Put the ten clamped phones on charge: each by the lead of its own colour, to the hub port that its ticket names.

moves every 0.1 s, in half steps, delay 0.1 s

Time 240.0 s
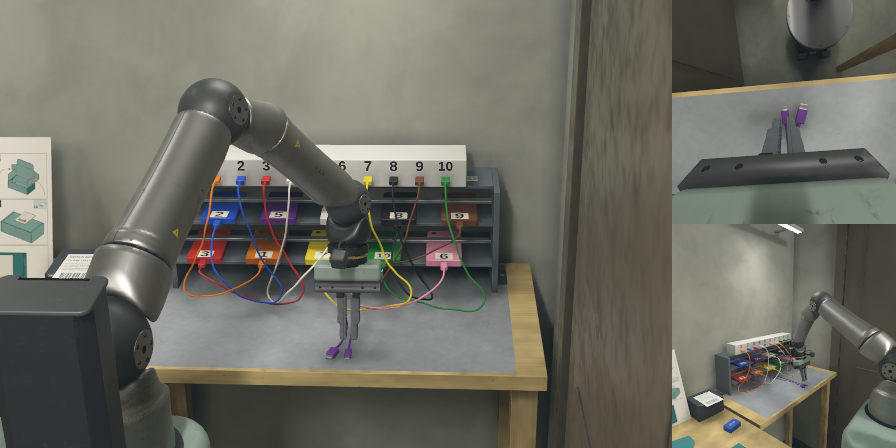C524 R503735663498598478400500509008e457620624

R501522531543500497500
R500526530540502496500
R500522518524502497500
R500518506
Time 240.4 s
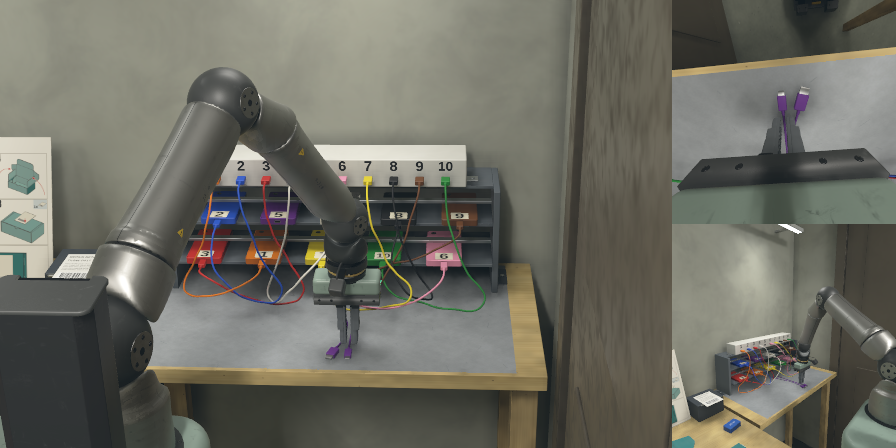C524 R503740668501600507401500510008e462615618

hold
R501504499500500500525
hold
hold
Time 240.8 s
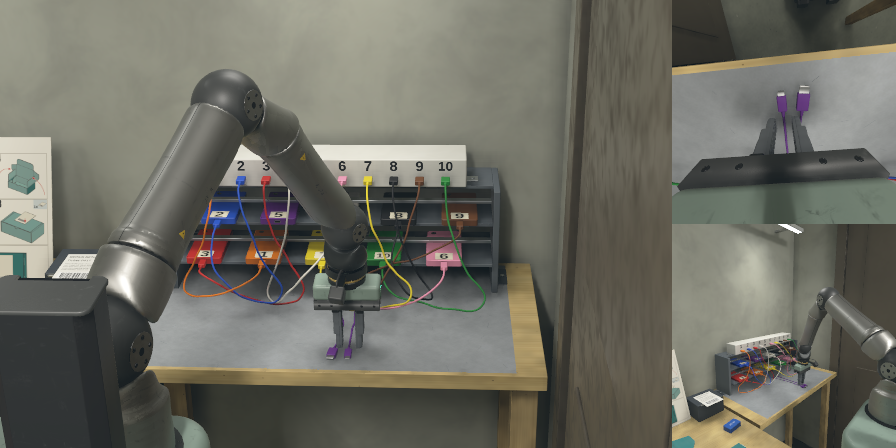C524 R503741669501600508401500510032e463615618

hold
R497500500
R487500501
R480500502
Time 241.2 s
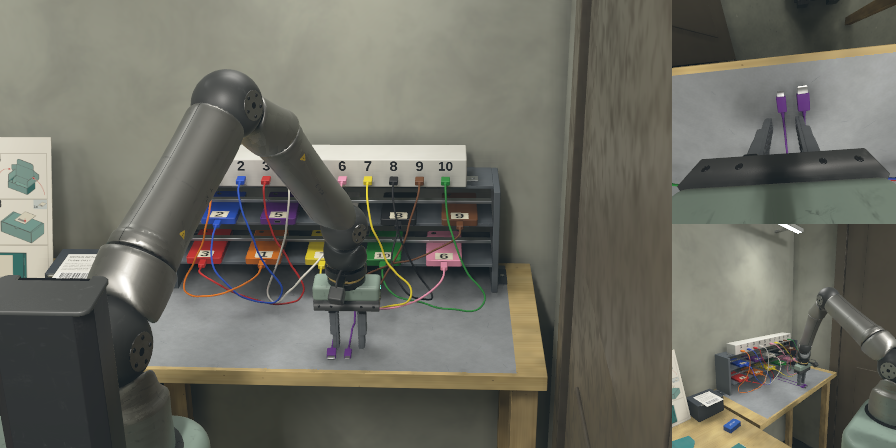C524 R503741669501600508401500510033e463615618

R486500502
R496500501500500500491
R508498500
R516498499
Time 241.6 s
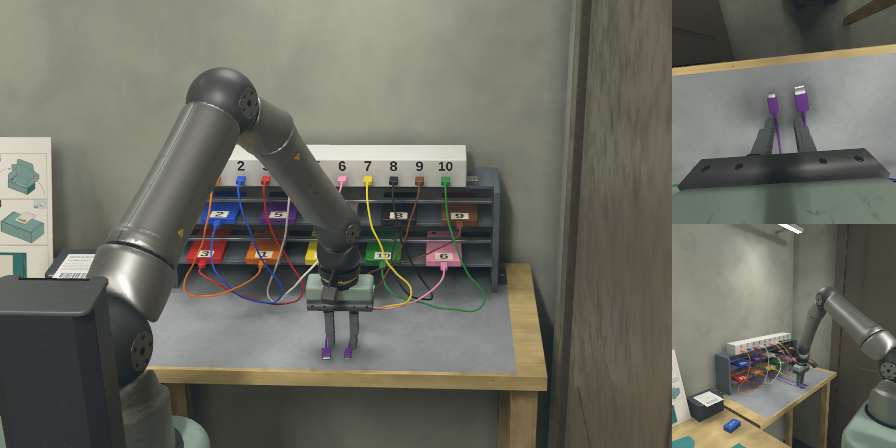C524 R500741669501600508401500510024e461615619

R513500499
R504502499
R499500490
R498500480
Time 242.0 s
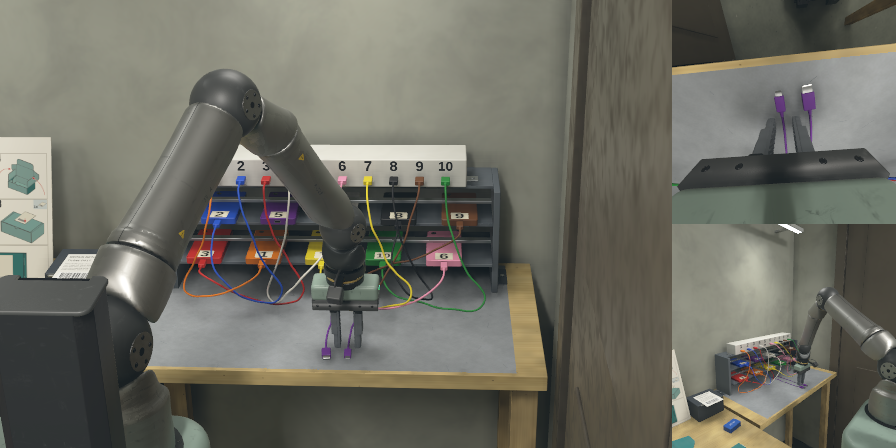C524 R502741669501600508401500510024e462615619

R499500474
R497500473
R497498476
R498498480500500500496
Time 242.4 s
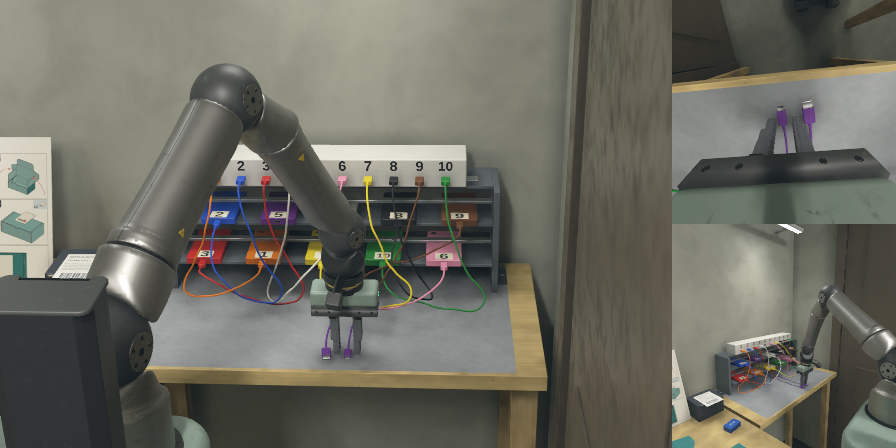C524 R502741663501600508401500510024e463613616

R499486487496500501500
R500472497486500502500
R503468506463500504500
R504472507443500505500e469562558
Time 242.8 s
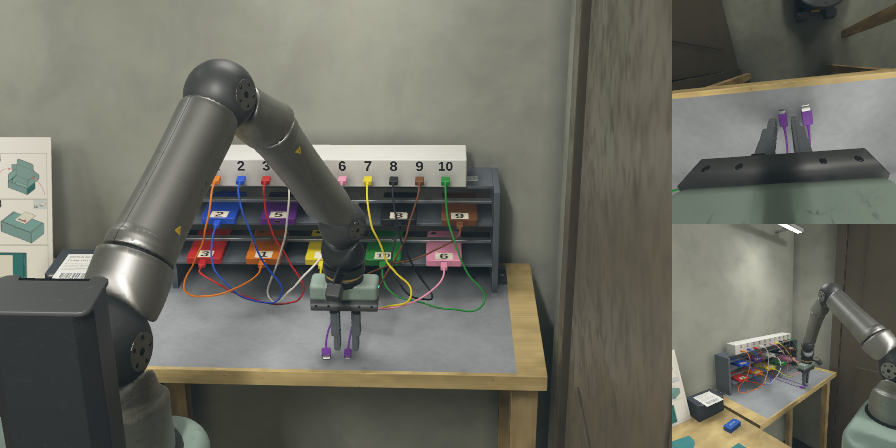C524 R502737661500600500401500510020e461611616

R504482504457500503500
hold
R500498497497500500500
hold
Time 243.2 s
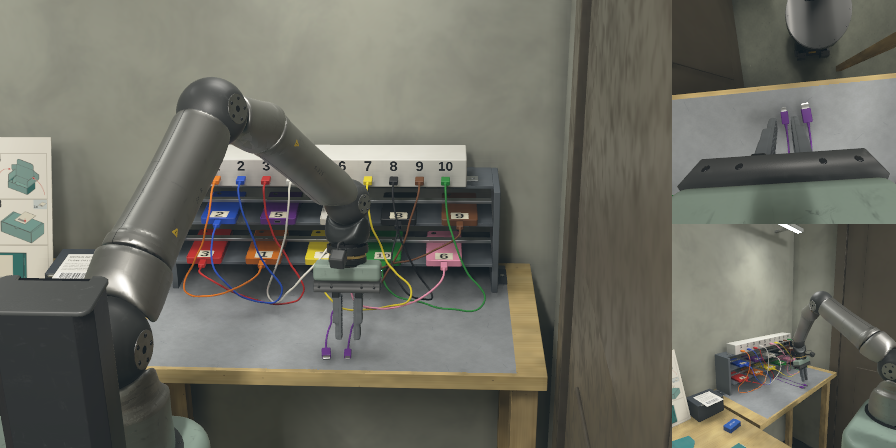C524 R502734662498597476401500510020e457619624

hold
R500516500500496500500
R500532503500492500500
R500534503500494500500
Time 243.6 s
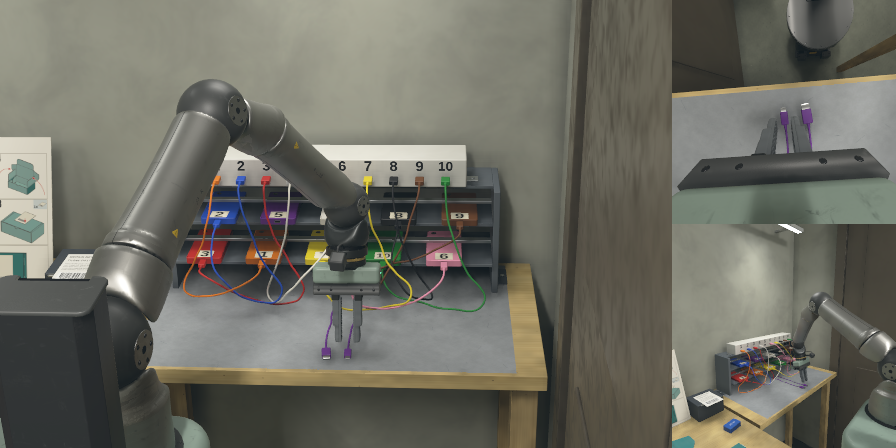C524 R502736662498597476400500508020e457620624

R500526500
R499516499
R500506500500500500480
hold
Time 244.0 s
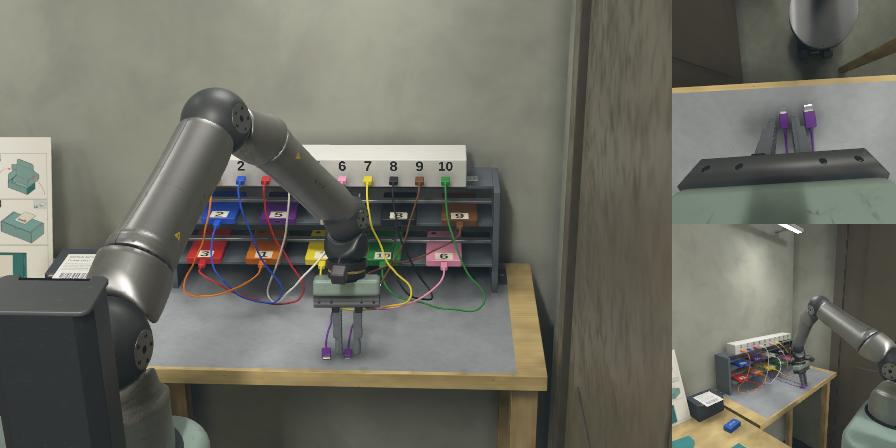C524 R502741662499597476400500506015e458624626

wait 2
R500498500
R500488500
R499476499
R499454496
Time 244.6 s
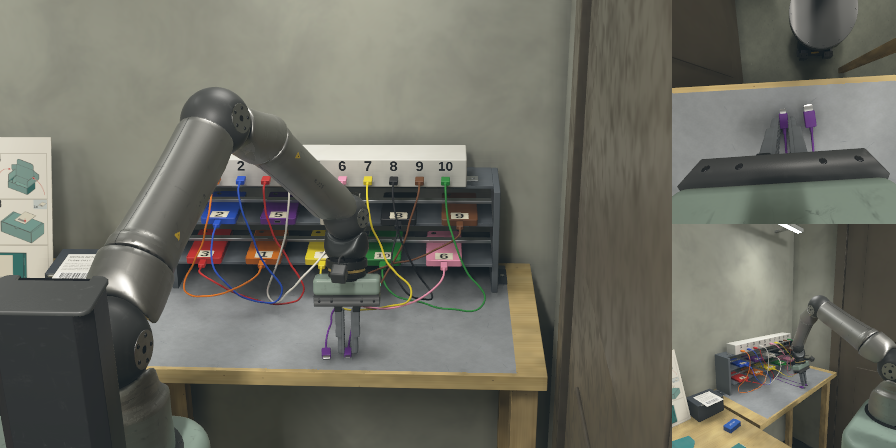C524 R502740662499597476400500506011e457623626

R499432493
R499414490
R498406486
R498402486499494501500
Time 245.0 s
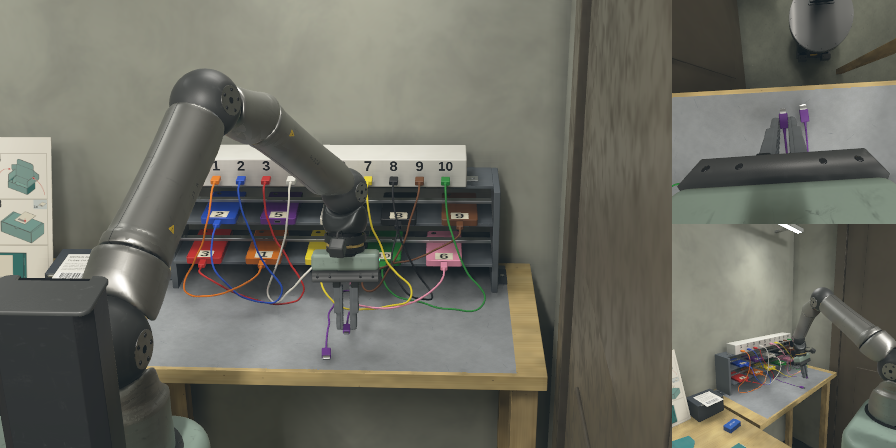C524 R502726661499597476400500506011e455614621

R493402490499486501500
R484406503500464500500
R476408519500438500500e475452460
R469408531499418499500e475456460
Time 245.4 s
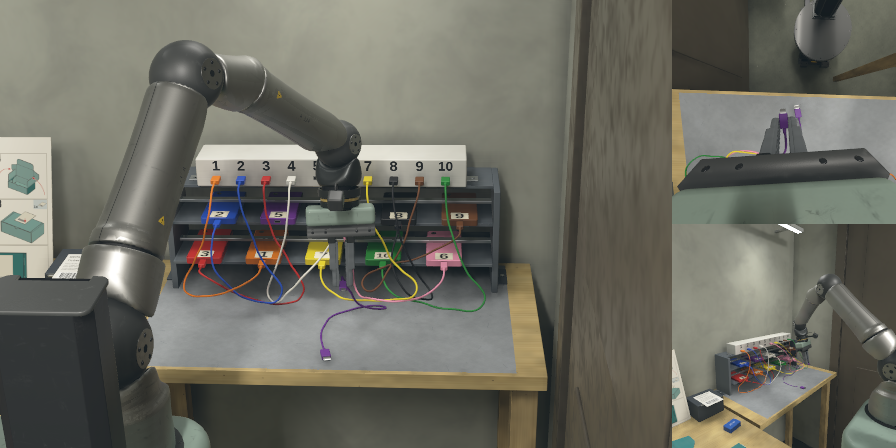C524 R500705659502597476400500492011e449602612

R467412538499406499500
R462428542500400500500
R464448541499398501500
R464470541500400500500
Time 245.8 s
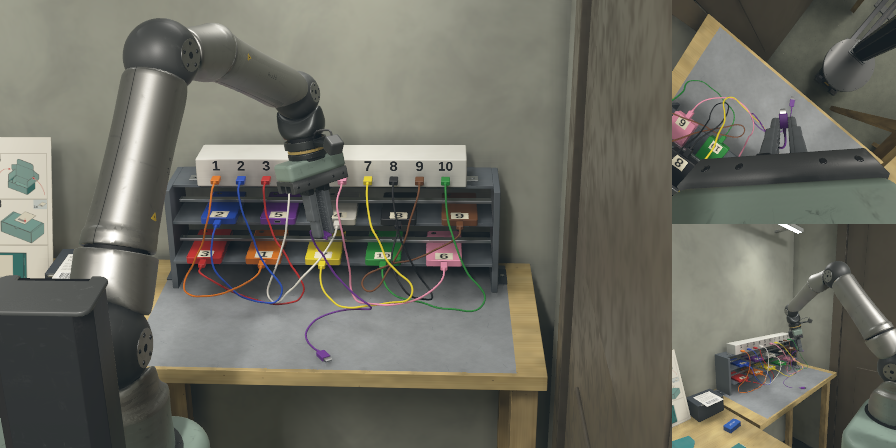C524 R493686667517597483429500430011e444593604

R461488540500400500500
R462498539500400500500
R464502541500400500500
R464510541500398500500
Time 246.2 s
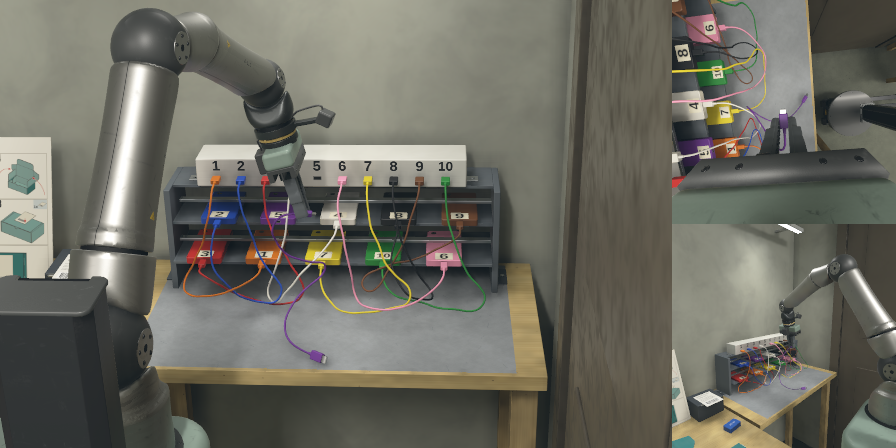C524 R485682676525597500498500400011e442589598

R464522541500398500500
R464540541500400500500e540510502
R464558541499400501500e550520514
R466564544500404503500e552532526
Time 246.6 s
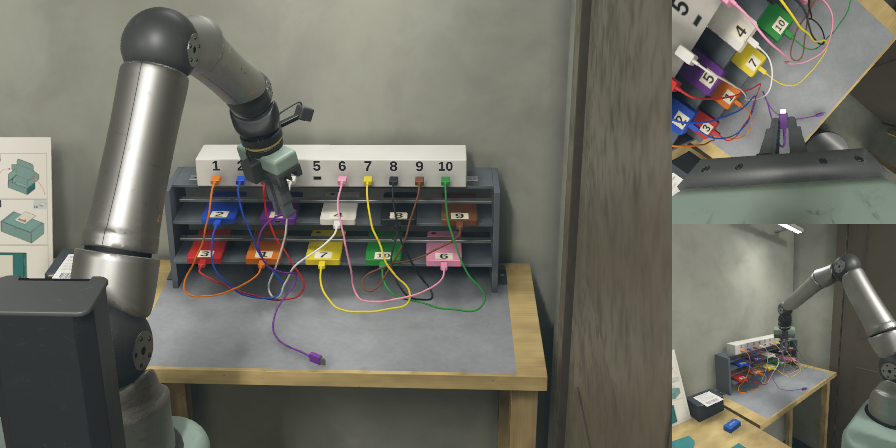C524 R476687685518597517569500428011e447589597

R469560549501414501500e553542533
R480548561501436499500e546552542
R490536573500460500500
R499526576500482500500
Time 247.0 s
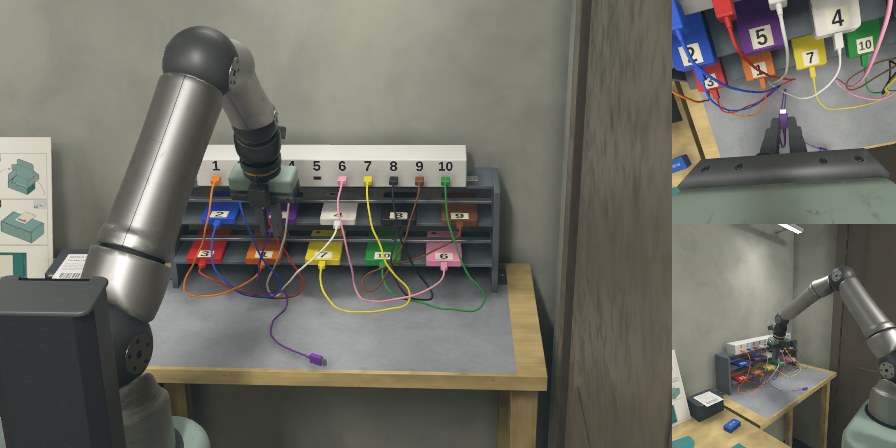C524 R470699696505597524598500482011e458598604

R503518570
R506514554
R505512541
R504508526
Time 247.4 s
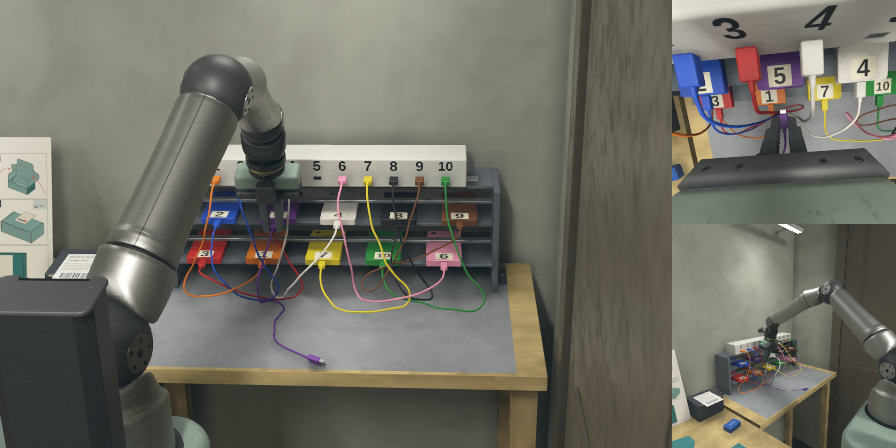C524 R470704711502597524600500490011e460610615

R501506516
R501502507
hold
hold
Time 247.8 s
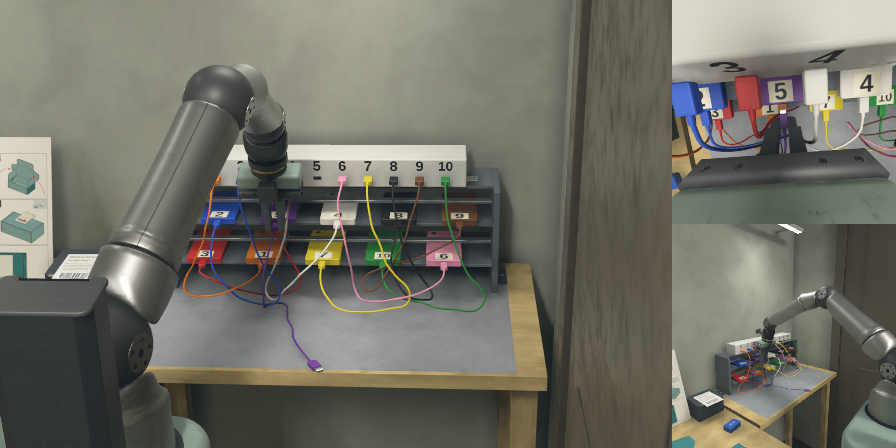C524 R471706715503597524600500490011e460614618

hold
hold
hold
hold
